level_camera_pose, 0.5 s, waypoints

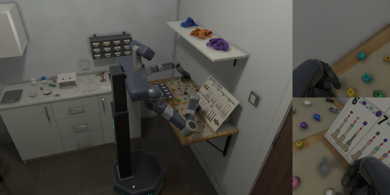R 384 1179 1501, -29 95 12, 73 14 67, 13, tips 17 27 106, 17 66 108, 6 43 74, -10 40 66, -21 39 60. L 407 1170 1983, 0 100 0, -95 0 -31, 11, tips 17 -28 107, 17 -66 108, 6 -43 74, -10 -40 66, -21 -39 59. Base. Camera 2062, 0 57 82, 100 0 0
R596795625471595512573514567013t500500500i500500500m500500500r500500500l500500500 L602793746500600500405500469011t500500500i500500500m500500500r500500500l500500500 B500500500

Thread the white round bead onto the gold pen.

R598795625450582528548499588013l499500500 Ll501500501
